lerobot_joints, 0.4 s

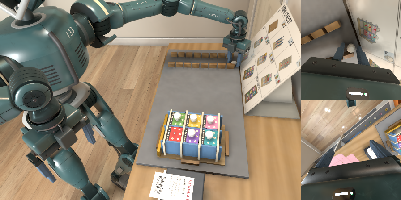R joints 110 52 -90 118 -71 98 -112, 373 -195 257, 0 0 -100, 0 100 0, 110. L joints 81 69 -101 48 -79 73 57, 440 639 32, 2 -1 -100, 98 -18 2, 37. Torso joints 371. Base. Camera 749 -303 706, -50 54 -68, 79 60 -11
{"right_j1.pos": 109.9, "right_j2.pos": 52.2, "right_j3.pos": -89.5, "right_j4.pos": 118.5, "right_j5.pos": -71.4, "right_j6.pos": 98.3, "right_j7.pos": -112.3, "right_grip.pos": 100, "left_j1.pos": 80.7, "left_j2.pos": 69.0, "left_j3.pos": -100.5, "left_j4.pos": 47.6, "left_j5.pos": -78.6, "left_j6.pos": 73.0, "left_j7.pos": 56.8, "left_grip.pos": 34, "t1.pos": 370.6, "forward.pos": 0.0, "left.pos": 0.0, "turn_left.pos": 0.0}

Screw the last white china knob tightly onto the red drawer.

{"right_j1.pos": 109.9, "right_j2.pos": 52.2, "right_j3.pos": -89.5, "right_j4.pos": 118.5, "right_j5.pos": -71.4, "right_j6.pos": 98.3, "right_j7.pos": -112.3, "right_grip.pos": 100, "left_j1.pos": 80.7, "left_j2.pos": 69.0, "left_j3.pos": -100.5, "left_j4.pos": 47.6, "left_j5.pos": -78.6, "left_j6.pos": 73.0, "left_j7.pos": 56.8, "left_grip.pos": 15, "t1.pos": 370.6, "forward.pos": -0.1, "left.pos": 0.1, "turn_left.pos": 0.0}
